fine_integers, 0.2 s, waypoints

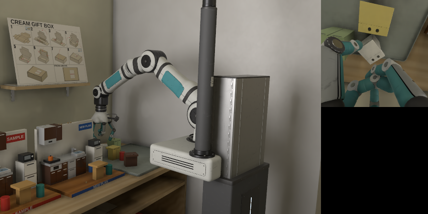R 721 15 106, 0 1 -100, 58 82 0, 63, tips 0 -49 146, -13 4 121, 20 28 146, -20 28 147, 20 7 93. Base. Camera -687 1110 534, 66 -74 -14, -74 -67 3
72100,1489,10575,-9495,-29929,-85,6293,0,-4917,14649,-1331,412,12103,2042,2820,14625,-2044,2768,14665,2009,709,9256,0,0,0

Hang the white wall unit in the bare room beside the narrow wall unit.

72173,1471,9266,-9498,-29929,-86,6262,0,-4907,14652,-1472,487,11937,2079,2901,14667,-2094,2794,14680,2016,667,9380,15,1,0
